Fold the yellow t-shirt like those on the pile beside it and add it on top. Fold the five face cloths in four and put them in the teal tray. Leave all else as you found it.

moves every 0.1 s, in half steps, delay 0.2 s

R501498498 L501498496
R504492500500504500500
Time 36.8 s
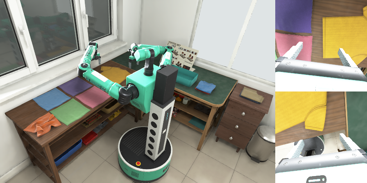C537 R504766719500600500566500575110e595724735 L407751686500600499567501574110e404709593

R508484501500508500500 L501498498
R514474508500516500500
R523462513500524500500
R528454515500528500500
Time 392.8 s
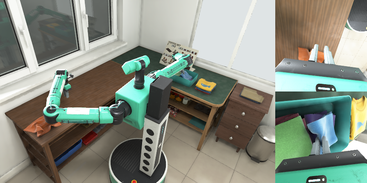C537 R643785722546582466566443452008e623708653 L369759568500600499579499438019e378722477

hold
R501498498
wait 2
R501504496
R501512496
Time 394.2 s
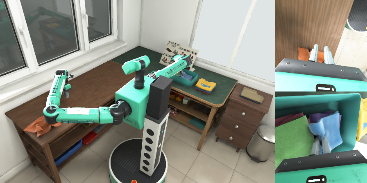C537 R643791723547582467566443452008e623710654 L369758568500600499579499438019e378722477

hold
hold
R501498498500502500510
R500498500498502499507
R498498499498500499514
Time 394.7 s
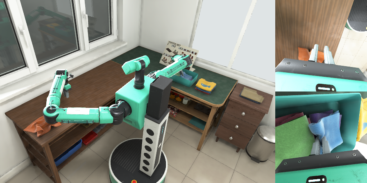C537 R642791723547582467566443452008e623710654 L369759568500600499579499438019e378722477

R499498497500500500500
R496494499502500501516
R480482512505500509500
R465468523509500514500
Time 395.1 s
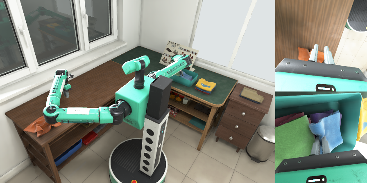C537 R642791723546582466566443452024e623710655 L369759568500600499579499438019e378722477

R471462519512500518500
R485462505516500519500
R492460499515500521500e524496462
R494458498515500521500e524500462
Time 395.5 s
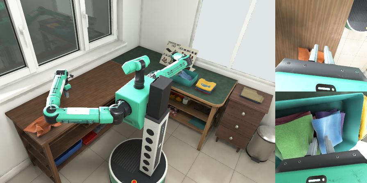C537 R636785727537589472572454448024e625709651 L369759568500600499579499438019e378722477

R493458497514500520500e521504468
R493456495514500520503
R490454492514500518500
R492452488513500516500
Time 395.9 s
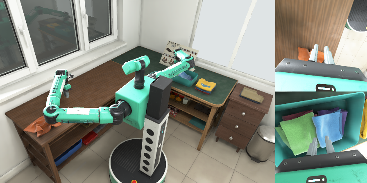C537 R635776727523596483578471444025e630709643 L369758568500600499579499438019e378722477

R489452483511500517500
R491452479511500517503
R492452477511500515500
R490456477511500515500
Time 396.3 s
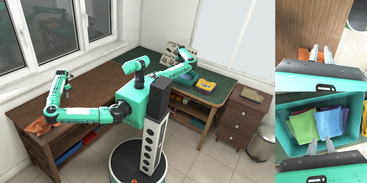C537 R632765724509599493581489442030e634708634 L369759568500600499579499438019e378722477

R493466480508500512500
R495476485505500509500
hold
R499496497
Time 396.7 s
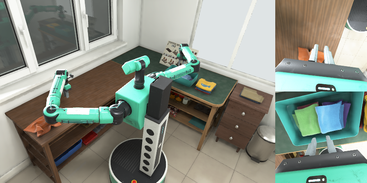C537 R631758720501600499581499441030e636707627 L369758568500600499579499438019e378722477

R499498497
hold
R499496497
R485496500e500506506
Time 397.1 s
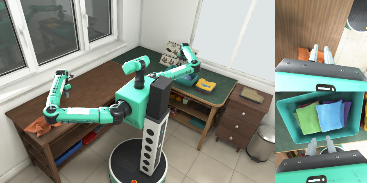C537 R630757720500600500581500441030e636707626 L369759568500600499579499438019e378722477

R464496503 L497500497500498500503
R440494506 L495504496
R420492507 L493506495500498500500
R407492507 L493504495500498500500
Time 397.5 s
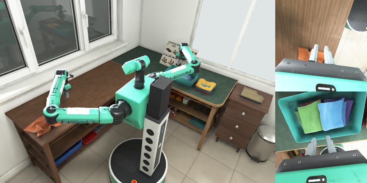C537 R625757721500600500581500441030e636707628 L368759568500600499579499439022e378722477

R403492505 L493504495500496500503
R402492504e486502535 L493504495
R402494502 L492504493500498500500
R403494501 L491504494500496500500
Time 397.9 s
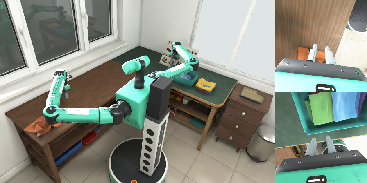C537 R602756723500600500581500441030e633706635 L366760567500600499580499441025e378723476

R402494498 L493506495500496500503
R403494496 L493506495
R406496493e479508543 L493506495501498498500
R407496491e479514543 L494504493503496499500
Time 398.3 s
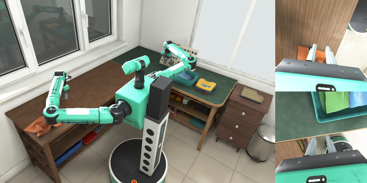C537 R580755723500600500581500441030e629706643 L365762567500600499582499442028e378724476

R407496489 L494504493502496501500
R409498486500498500500 L491504494500496500500
R410498484 L491506494500496500504
R411498480 L493506495
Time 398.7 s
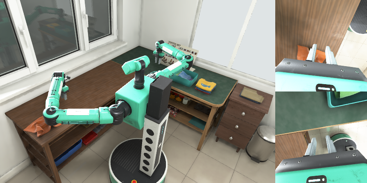C537 R560755721500600500581499442030e623708653 L363763566501600499583499445028e378725475

R413498476 L493504495500498500500
R415498475 L493504495500496500500
R414500473 L493504495
R413500470e455538555 L491506494500498500500
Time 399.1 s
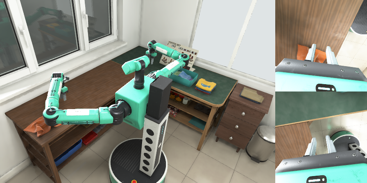C537 R543755718501600500581499442030e616711663 L361764565501600499584499446032e378725475

R414502468502498501500e447548559 L491506494500496500500
R412502468 L491506494500496500500
R412504466 L491504494
R411506463 L491504494500498500500
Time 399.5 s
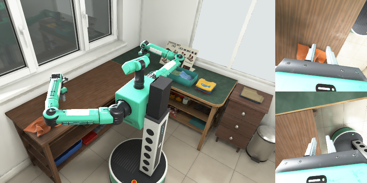C537 R524755712501600500582500443030e605721675 L360766565501600499586499449032e378726475

R412506461499498502500 L493506495500496500500
R411508459 L493506495500496500500
R412508457 L494504493500496500500
R412508455e404550537 L491504494
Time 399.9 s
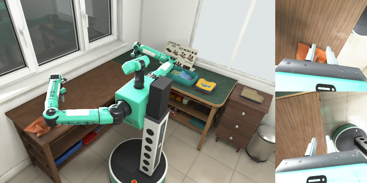C537 R504757704500600500582500443030e588734687 L358767564501600499587498450032e378726474

R412508455500498500500e408524531 L491506494500498500500
R415510454e411504525 L493506495501496498500
R416510452e415494520 L493506495
R416510450e422484517 L491504494500496500500
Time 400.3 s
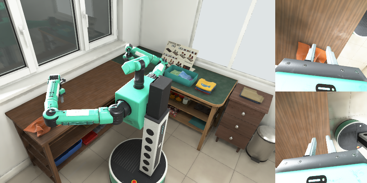C537 R485759695500600500583500444030e569740694 L356769564502600499588498452032e378727474

R416510450e419474514 L491504494
R419510449e421476510 L493504495500498500500
R420508447499498502500e418476506 L493504495502496501500e498500506
R422508446e418484502 L493504495
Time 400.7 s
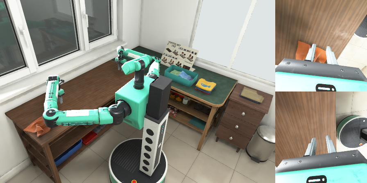C537 R466762684501600500583500444030e551736697 L354770563502600499589497455032e378728474

R423508444e413494498 L493504495500496500500
R424510442e416486495 L493504495
R428510444500498500500e416484491 L495506496500498500500
R428506444e413492487 L495504496500498500500
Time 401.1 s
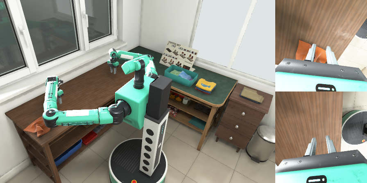C537 R449764673500600500583500445030e534733697 L352771562502600499590497457032e378728474

R428508442e412504483 L495504496500496500500
R428510442e412506478 L495504496
R428508442498498499500e413502475 L493502495500498500500
R428508442e414502468 L493504495500498500500
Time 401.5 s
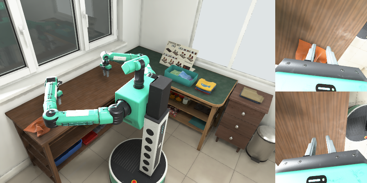C537 R432767660501600500584499445030e515732693 L350773562503600499591497459032e378728473

R429508440e415502465 L494504498500496500500
R429510440e418504462 L496504499
R429510440500498500500e418502457 L496502499500498500500
R430510438 L495504496500498500500
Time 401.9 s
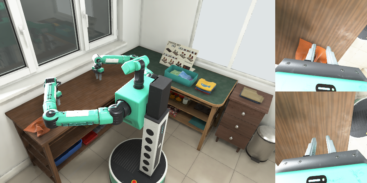C537 R414769646502600499584498446030e497732686 L348774561503600499592497461032e378729473

R430508438 L495504496500498500500
R431510436499498502500 L497502497500498500500
R432510437 L496502499500496500500
R433512435 L494502498
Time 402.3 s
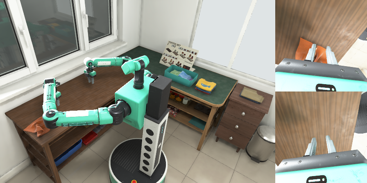C537 R400771634503600499585497447030e480732674 L347775560503600499593497462032e378729473

R433510435500498500500 L496502499500498500500
R434510433 L496502499500498500500
R436510434 L496502499500498500500
R441510436 L498502499500498500500
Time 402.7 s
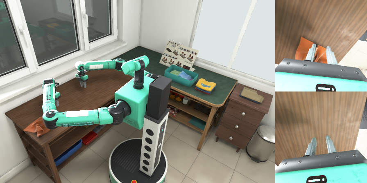C537 R385774620503600499585497448030e465732659 L346776560503600499593497464032e378730473

R447508443 L498500499500496500500
R461506457500498500500 L499500497
R475504471
R490502487 L502498501
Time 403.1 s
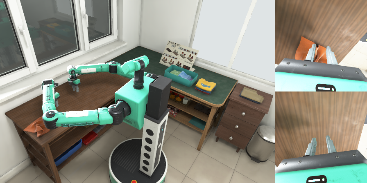C537 R372777606503600499586496448030e455731644 L344777560504600499594496466032e378730473

R499498497499500502500
hold
hold
hold
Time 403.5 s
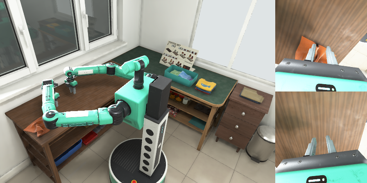C537 R369777604504600499586496449030e454731641 L344777560504600499594496466032e378730474

hold
R504498501
R505500504 L504498501
hold
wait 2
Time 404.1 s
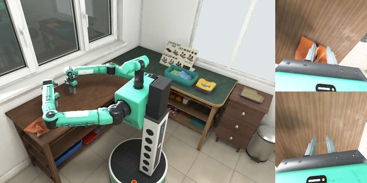C537 R370777604503600498586496449030e454731642 L344777560504600499594496466032e378730474

B500502500
B502510500
B505523500
B508535500
R498500495 B511545500
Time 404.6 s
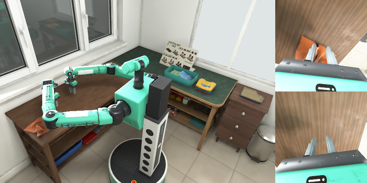C537 R368777603503600498586496449030e451731638 L343777558503600499594497466032e375730470

B513553500
B513559500
B514561500
B514561500
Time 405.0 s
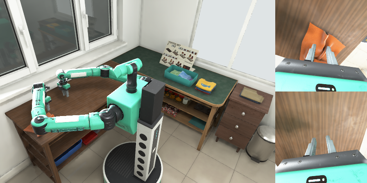C537 R350777585503600498586496449030e434731622 L325778540504600499594496466032e359730454

B513558501
B512553501
B510545500
B508534500
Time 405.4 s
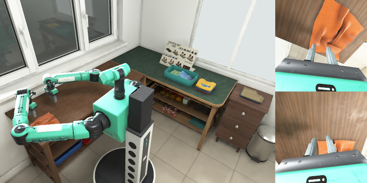C537 R333777568504600499586496449030e416731604 L308778523504600499594496467032e340730436

B505522500
L505494504499500502500 B502510500
hold
hold
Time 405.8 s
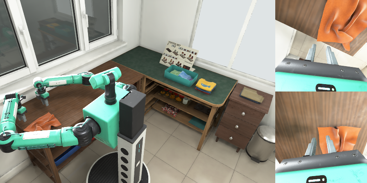C537 R324777559504600499586496449030e409731597 L299778514504600499594496467032e333730428

hold
hold
hold
hold
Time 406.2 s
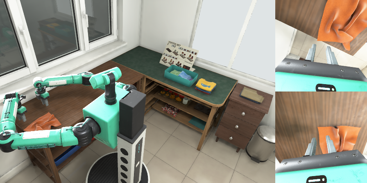C537 R324777559503600498586496449030e408731596 L299777514503600499594497467032e333730428

hold
R502508501 L504508501
R501520498 L502520501
R501536498 L501536503
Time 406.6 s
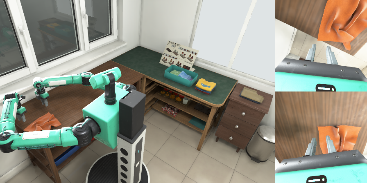C537 R324777559503600498586496449030e408732596 L299777514503600499594497467032e333731428

R500548500 L500546504
R500556500 L503554503
R502556501 L504556501
R503552499 L502554501
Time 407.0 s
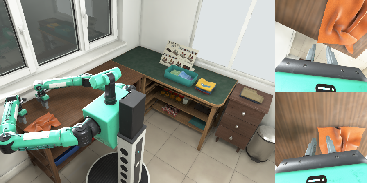C537 R324787558503600498586496449030e408737596 L299786515503600499594497467032e333735429

R503548499 L502548501
R502538501 L504536501e500512506
R504524501 L504522501
R504508501 L502508501
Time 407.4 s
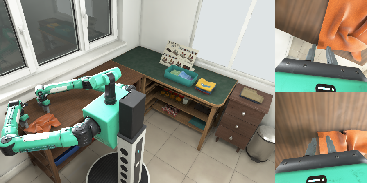C537 R323798558504600498586496449030e408742595 L299798515503600499594496467032e333739429

hold
R503498499
hold
hold
hold
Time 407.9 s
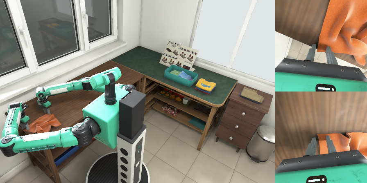C537 R323800558503600498586496449030e409743595 L299800515503600499594497467032e333740429

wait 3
R503498499 L504498500
R503500499 L504500500
R502504501 L502502501
R502504501 L502504501
R502504501 L502504501
R502504501 L503504499
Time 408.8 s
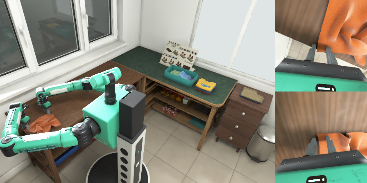C537 R323801558503600498586496449030e408744595 L299801515503600499594497467032e333740429

R504504501 L503504499
R504504501 L502504501
hold
R502504501
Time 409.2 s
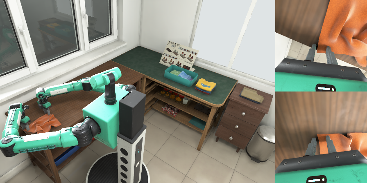C537 R323802558503600498586496449030e408744595 L299802515503600499594497467032e333741429

R504504500500500500497 L504504500500500500495
L505504498
R507504498499500502495 L507504498500500500491
R508504497 L509504499
